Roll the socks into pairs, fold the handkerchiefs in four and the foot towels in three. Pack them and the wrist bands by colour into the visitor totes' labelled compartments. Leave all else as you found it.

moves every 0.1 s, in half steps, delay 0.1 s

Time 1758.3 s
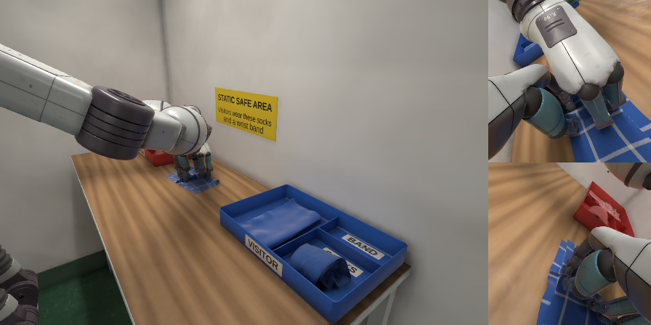C521 R439615502503600503441500581002t522548652i529569653m506571654e439531375 L454615513497600498441500581018t521462653i530424655m506424654e335551517

Lt501484496i500510497m500503499
L500510500t503475491i500516494m500506497
Lt502480493
Lt501489496i499508497m500503499
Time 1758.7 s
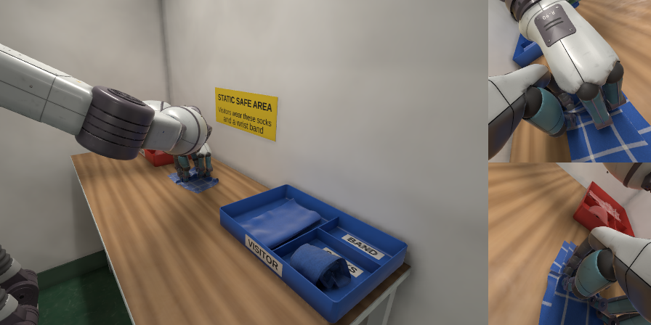C521 R439615502503600503441500581002t522548652i529569653m506571654e439531375 L454615513497600497441500581000t522450650i530431652m506428652e335551517

L502510500t501491497i499507498
Ri500503501 Lt500494498i499505499m500501501
Lt500496499i500504499m500500501
L500510500t500498500i500503500
Lt500500501i500501500m500499501
Lt500501500
Lt500502500i500499500
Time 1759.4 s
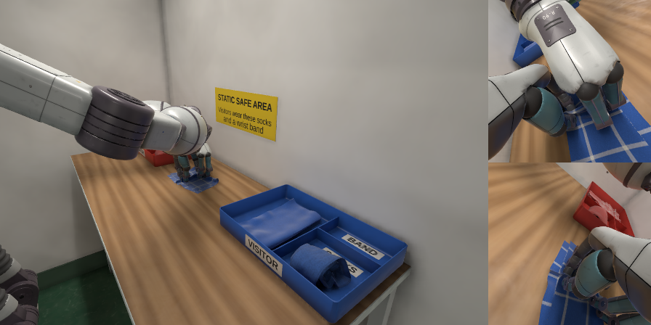C521 R439615502503600503441499581003t522548652i529570653m506571654e439531375 L454615512497600497441501581003t522452652i530431654m506428653e335551517

Lt500502501i500499501
Lt499502501m500498501
Lt499503501
hold
Li500498500
hold
Lt500503501
Li500499501
Lm500498501
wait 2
R504508497 L502504502500500500500
R504500497 L502498502
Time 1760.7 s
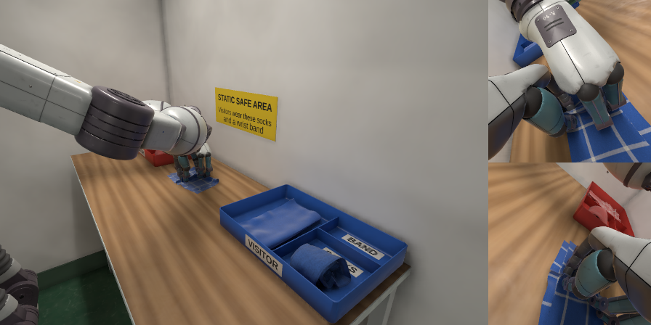C521 R439615502503600503441500581003t522547652i529570653m506571654e439531375 L454615512497600497441500581005t522454652i530430654m506427653e335551517

R504494498 L502494502
R500490498 L502488500
R498492498t500498500i501502501m500503500
R498498498500500502500t500497500i501503501m500504500
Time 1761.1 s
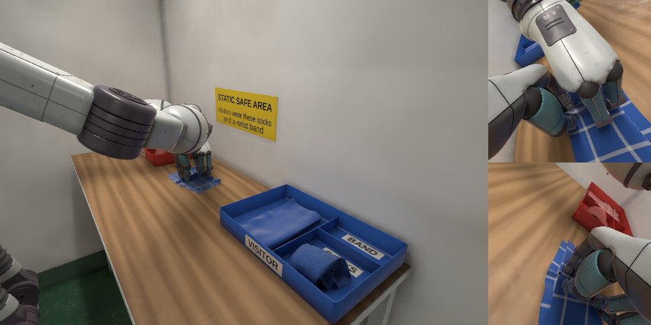C521 R440612501503600503441500581009t521543653i530573654m506572654e440530374 L454613513497600498441500581008t522456653i530429655m506426654e335551518

L496506498500500500500
R500506500i500501500
hold
R500500500 L500500500
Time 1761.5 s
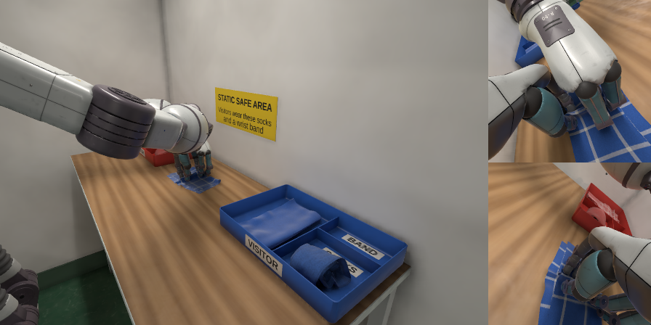C521 R440612501502600503441499581014t521541653i530575655m506575654e440530374 L454613513498600498441500581008t522456653i530429655m506426654e334551518

R498494500 L500496500
R498494500 L500494500
R496500500 L498498498500500500500
R496502500
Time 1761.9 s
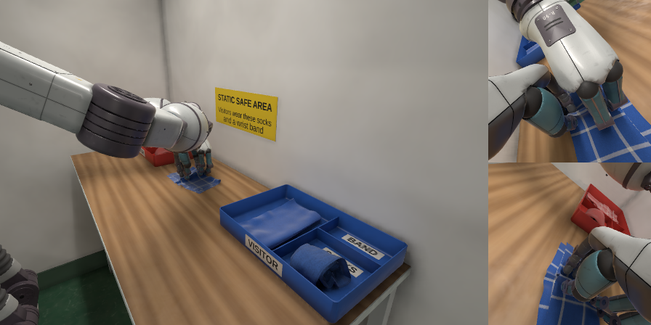C521 R440611501502600503441499581014t521541653i530575655m506575654e440529374 L454611513498600498441500581008t522456653i530429655m506426654e334551518

hold
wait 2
Rt500499500i500501500m500501500
Rt500496500i500505500m500504500 Lt500504501i500496501m500497501
Rt500492500i500508500m500507500 Lt500513501i500487501m500489501
